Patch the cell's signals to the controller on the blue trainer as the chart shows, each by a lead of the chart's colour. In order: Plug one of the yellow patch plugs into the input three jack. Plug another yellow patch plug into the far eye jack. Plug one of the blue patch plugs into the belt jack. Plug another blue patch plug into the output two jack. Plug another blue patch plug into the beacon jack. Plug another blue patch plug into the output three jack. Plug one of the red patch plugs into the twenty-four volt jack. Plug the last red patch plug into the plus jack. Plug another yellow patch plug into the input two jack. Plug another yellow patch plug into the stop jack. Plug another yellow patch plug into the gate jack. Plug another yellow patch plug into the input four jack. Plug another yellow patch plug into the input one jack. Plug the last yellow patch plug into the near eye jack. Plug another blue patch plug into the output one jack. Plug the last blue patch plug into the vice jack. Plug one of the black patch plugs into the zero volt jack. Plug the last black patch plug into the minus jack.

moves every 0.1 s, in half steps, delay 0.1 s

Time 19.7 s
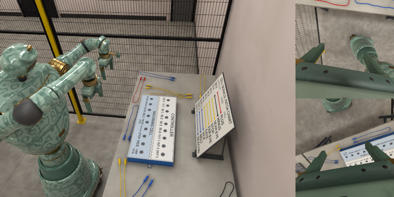C541 R430671440500600501527499596110e391622378 L429694536501600500473500404110e385667585

hold
R498492501 L498494501
R497478500e492476503 L497480500e497480500
R497462500e487456506 L497462500e494456502
R496450501e483446508 L496448501e493442501
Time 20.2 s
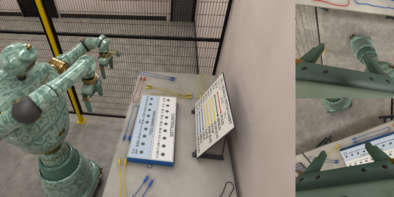C541 R430667440500600501527499596110e391621378 L429691536501600500473500404110e385666585

R496446501e485448510 L496444501e496444501
R500448500e486450508 L500448500e496444501
R502454499e488454507 L503454500e494444502
R502462499e491458505 L500462500e494450502
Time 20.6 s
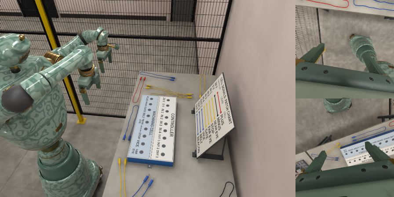C541 R429655440500600501527499596110e387607381 L429678536500600500473500404110e384650586

R500470500e495464504 L500470500e493456501
R500484500e498478501 L500484500e494472502
R502498499
hold
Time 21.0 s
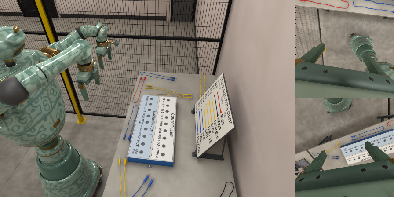C541 R430652440500600501527499596110e386602381 L429675536500600500473500404110e383644586

hold
hold
R497496500
B502501504
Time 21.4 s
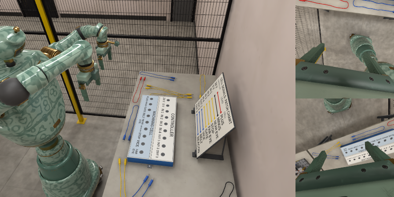C541 R430652440500600501527499596110e386602381 L429675536500600500473500404110e383644586

B506504513
B512507525
B517511535
B521513543
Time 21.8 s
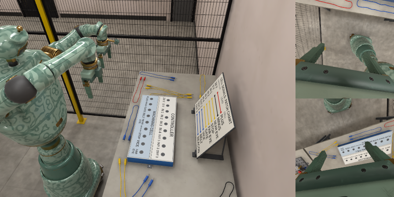C541 R434651446500600501521499598110e392602384 L428675542501600500478500402110e381644589

L501500502 B524515549
B525517554
B526518556
B526517555
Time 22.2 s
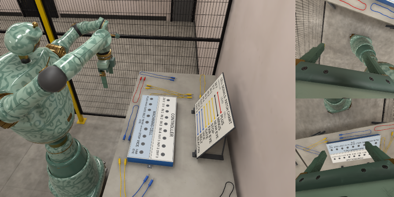C541 R447652466500600501507499600110e413602398 L426675560500600500493500400110e373644599

B525516551
B522514545
B518511538
B513508529
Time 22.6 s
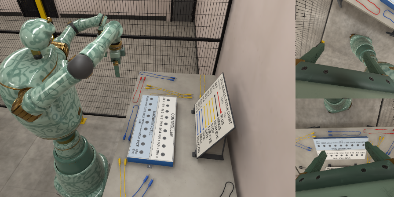C541 R456652489500600501491499600110e436602419 L421675579500600500509500400110e361644609

B508505517
hold
hold
hold
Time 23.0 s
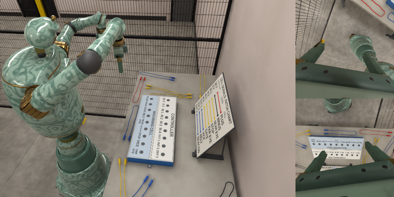C541 R457652494500600501488499599110e439602423 L420675582500600500512500401110e358644611

hold
hold
R498520481502516503460
R497538461505532506460
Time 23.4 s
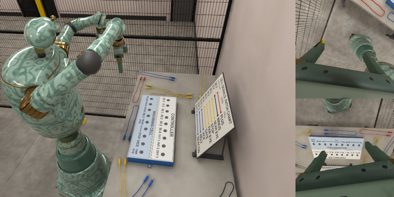C541 R457653493499600501492499600105e440603421 L420675582500600500511500401110e358644611

R497546448507546509460
R497548448507556512460
R497548454507560512460
R496546457507560515481
